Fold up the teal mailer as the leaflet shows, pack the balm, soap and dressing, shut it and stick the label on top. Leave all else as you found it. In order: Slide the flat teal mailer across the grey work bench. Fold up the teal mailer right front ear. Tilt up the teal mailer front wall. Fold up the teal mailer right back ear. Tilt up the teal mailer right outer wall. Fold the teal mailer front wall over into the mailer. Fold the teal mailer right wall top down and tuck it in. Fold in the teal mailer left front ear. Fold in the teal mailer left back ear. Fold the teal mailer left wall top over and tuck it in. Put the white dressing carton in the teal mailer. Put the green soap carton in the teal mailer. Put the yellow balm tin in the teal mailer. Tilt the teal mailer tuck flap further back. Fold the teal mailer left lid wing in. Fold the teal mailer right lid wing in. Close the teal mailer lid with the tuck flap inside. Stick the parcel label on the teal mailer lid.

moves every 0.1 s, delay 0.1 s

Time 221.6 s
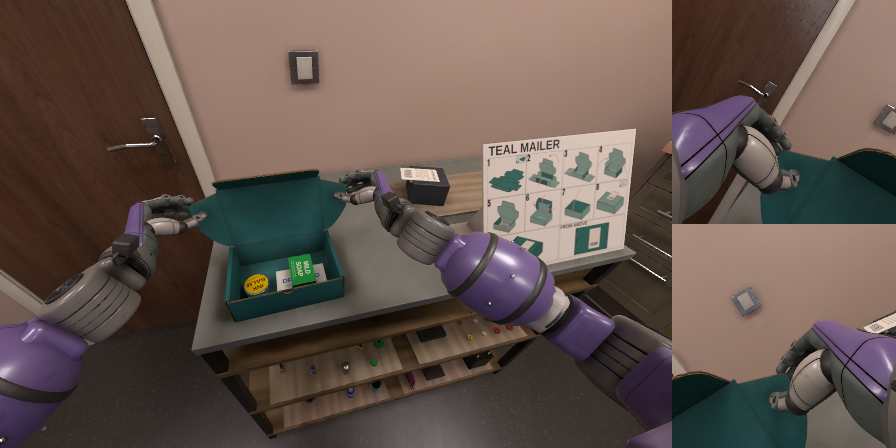C540 R499574371417532545538474589022t515529625i521565626m504566625r487567621e587582282 L428574351548532582578526444026t515474624i521434626m504432625r488433621e391580233 E486540

R493499497498501498500t500504500i500494500m500495500 L508499501497500500500t500496500i500506500m500505500r500504500
R497499498498501499500t500505500i500494500m500495500r500495500 L504499499497499500500t500494500i500506500m500506500r500504500
R499500497498502499500t500505500i500493500m500495500r500495500 L502499498498498500500t500494500i500506500m500506500r500504500
R499499497498502499500t500505500i500498500m500495500r500495500 L502500498498498500500i500501500m500506500r500504500
R499500498498502498500t500500499i500499499m500495500r500495500 L502500499497498500500t499495500m500506500r500504500
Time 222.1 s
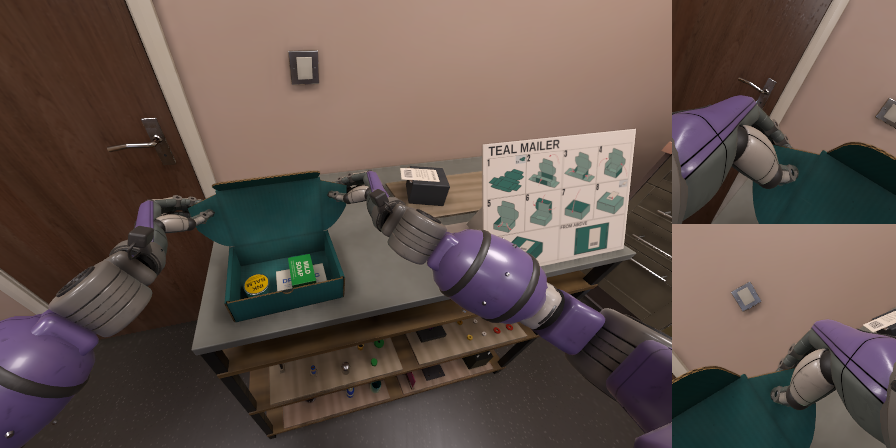C540 R497574369419536546540477589009t515534625i521558627m504559626r487560621e586581284 L431574351546536581580524445012t516467625i521442626m504440626r488438621e392580235 E486540

R498500498498503498500m500494500r500495500 L503500499497497500500t499494499m500506499r500504500
R497500496498508497500t500499499m500494500r501500500 L504500498497492501500t500494500m500506500r500502500
R497499494498513496500t500507499i500496499m500499499r501499500 L505499496497487503500t500496499i500504499m500502499r500501500
R496499493499516495500t501516496i499491498m500499498r501497499 L506499496496485504500t501488496i500509497m501504498r500503499e517510519
R496499493499517494500t503523492i499487495m500496496r500496498 L507499496496484504500t502480491i500513495m501506495r500505498e521509523
